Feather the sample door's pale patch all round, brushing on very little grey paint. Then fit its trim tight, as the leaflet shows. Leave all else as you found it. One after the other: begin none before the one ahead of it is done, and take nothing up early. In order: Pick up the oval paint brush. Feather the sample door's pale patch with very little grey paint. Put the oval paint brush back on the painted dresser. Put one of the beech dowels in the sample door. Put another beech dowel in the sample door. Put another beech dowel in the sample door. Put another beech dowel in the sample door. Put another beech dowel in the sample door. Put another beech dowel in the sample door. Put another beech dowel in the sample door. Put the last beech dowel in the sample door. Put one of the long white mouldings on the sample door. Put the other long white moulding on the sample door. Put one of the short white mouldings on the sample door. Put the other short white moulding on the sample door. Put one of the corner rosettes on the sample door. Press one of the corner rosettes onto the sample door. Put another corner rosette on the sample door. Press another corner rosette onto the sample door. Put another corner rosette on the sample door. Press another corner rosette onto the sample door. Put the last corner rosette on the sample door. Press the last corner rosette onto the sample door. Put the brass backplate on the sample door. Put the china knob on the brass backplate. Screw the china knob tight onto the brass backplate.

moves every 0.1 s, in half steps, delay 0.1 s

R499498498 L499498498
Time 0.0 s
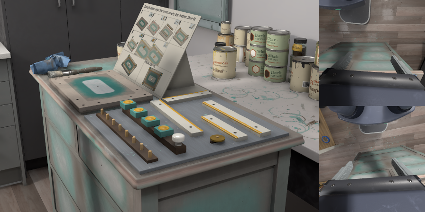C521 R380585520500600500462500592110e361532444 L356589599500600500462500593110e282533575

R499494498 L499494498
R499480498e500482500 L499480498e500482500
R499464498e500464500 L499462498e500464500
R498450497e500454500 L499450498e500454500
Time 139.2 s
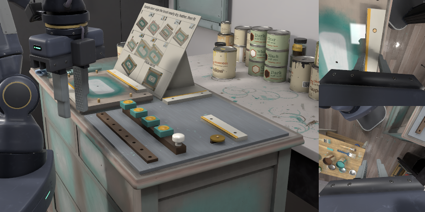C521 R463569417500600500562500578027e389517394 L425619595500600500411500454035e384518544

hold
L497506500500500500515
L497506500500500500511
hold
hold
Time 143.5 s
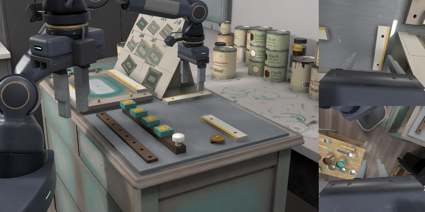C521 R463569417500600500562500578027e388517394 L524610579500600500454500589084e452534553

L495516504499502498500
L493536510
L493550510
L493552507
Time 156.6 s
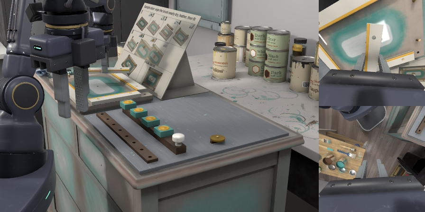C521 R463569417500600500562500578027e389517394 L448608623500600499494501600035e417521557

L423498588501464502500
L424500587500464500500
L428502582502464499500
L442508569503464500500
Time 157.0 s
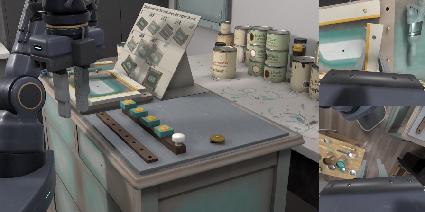C521 R463569417500600500562500578027e389517394 L432608642500600499468501595035e424528567

L458516548503472500500
L478524524500484500500
L490520507500492500500
hold
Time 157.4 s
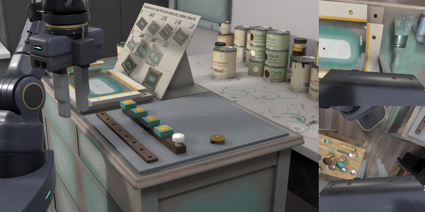C521 R463569417500600500562500578027e389517394 L426613649500600499454501589035e426533574

hold
hold
hold
L499506498
L500514500
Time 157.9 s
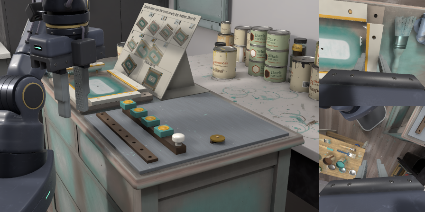C521 R463569417500600500562500578027e389517394 L426613649500600500454500589035e426533574

L500516500502500499500
L499512498
L498512497
L498514497
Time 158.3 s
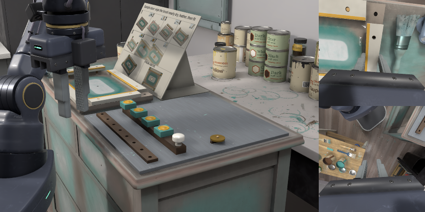C521 R463569417500600500562500578027e389517394 L426616649500600500454500589035e426533574

L499516498
L499514498
L499508498
hold
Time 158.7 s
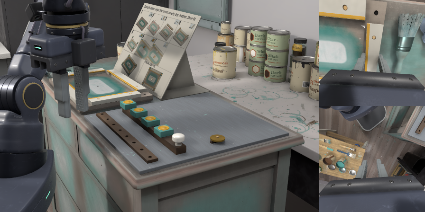C521 R463569417500600500562500578027e389517394 L426619649500600500454500589035e427534575

hold
L499506498500500500514
L499506498500500500511
hold
hold
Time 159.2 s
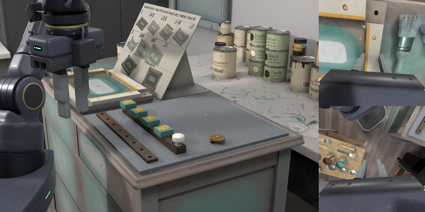C521 R463569417500600500562500578027e389517394 L426620649500600500454500589046e427535575

L499496498
L498478497
L501456492
L513442471
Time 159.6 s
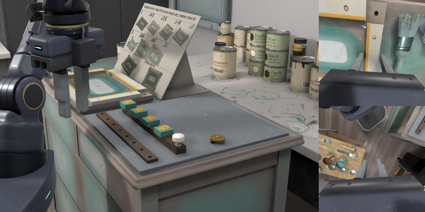C521 R463569417500600500562500578027e389517394 L427616649500600500454500589046e426533574

L526444444500500500504
L537466419
L545488406
L549498400
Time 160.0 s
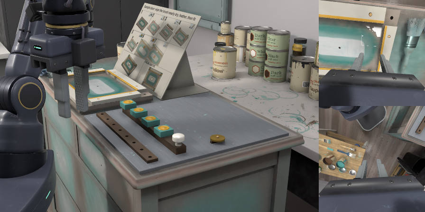C521 R463569417500600500562500578027e389517394 L435609633500600501454500589046e420523561

L551498399
L551498399500502500500
L549498398
L548498399
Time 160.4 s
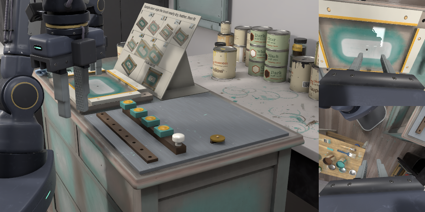C521 R463569417500600500562501578027e389517394 L446609612500600501455499589050e408517551

L551498399
L552500398
L549500400
L549498400
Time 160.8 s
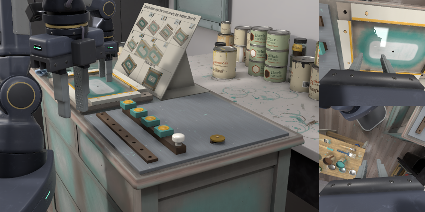C521 R463569417500600500562500578027e389517394 L457609591500600501455499589050e400516548

L549498400497500500500
L549498400
L549500400
L545500408
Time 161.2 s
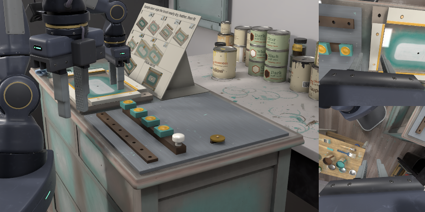C521 R463569417500600500562500578027e389517394 L468608570500600501455499589050e400517549

L538500423
L528500443
L519500462
L508500480
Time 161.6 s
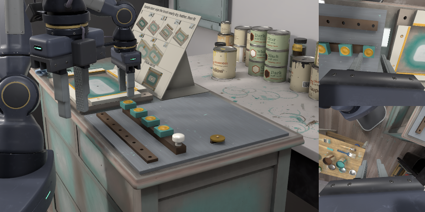C521 R463569417500600500562500578027e389517394 L474609557500600500455500589050e404517550

hold
hold
hold
hold
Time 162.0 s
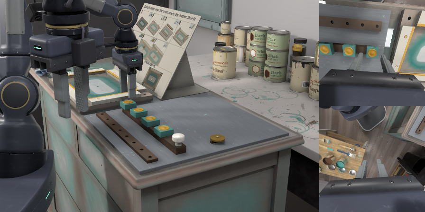C521 R463569417500600500562500578027e389517394 L475609556500600500455500589050e404517550

hold
L498500501
hold
L498500501
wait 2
L497518500
L496536501
L497534500
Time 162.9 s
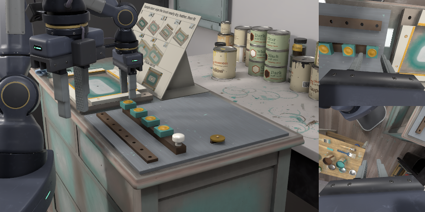C521 R463569417500600500562500578027e389517394 L475612557500600500455500589050e406517551

L497522500
L497510500
hold
hold
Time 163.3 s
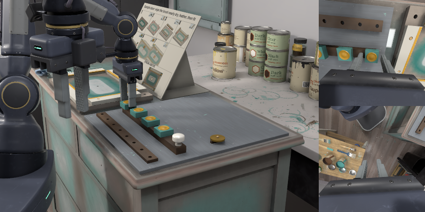C521 R463569417500600500562500578027e389517394 L475616557500600500455500589050e407517551

L499498498500500500460
L499498498500500500460
L497498500500500500460
L497498500500500500460
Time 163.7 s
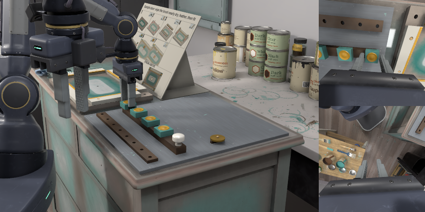C521 R463569417500600500562500578027e389517394 L475616557500600500455500589037e407517551

L497498500500500500490
L499500498500500500490
L500496500500500500490
L498482501
L497466502
L495448516
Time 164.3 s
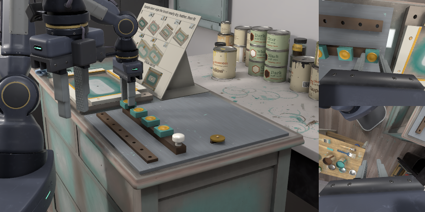C521 R463569417500600500562500578027e389517394 L475614557500600500455500589037e406517551

L491442536
L484458571
L479482594
L475494609
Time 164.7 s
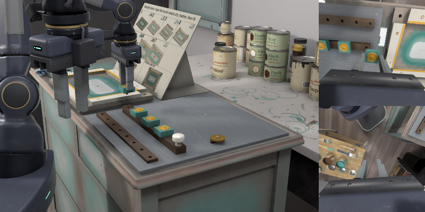C521 R463569416500600500562500578027e389517394 L473604567500600500455500589037e402517549

L475498612
L475500609
L476500611
L476500611
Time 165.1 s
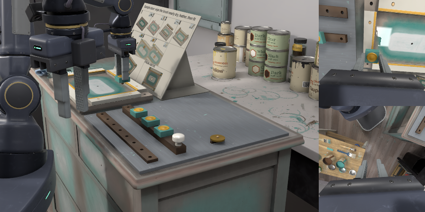C521 R463569417500600500562500578027e389517394 L468604590500600499455501589037e408517551

L476500611
L477498608
L475498609
L476498611
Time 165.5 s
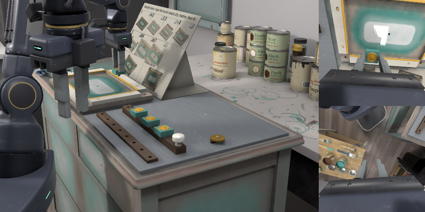C521 R463569417500600500562500578027e389517394 L463604614500600499455501589037e419521557

L476498611
L477500608
L476500606
L477498608
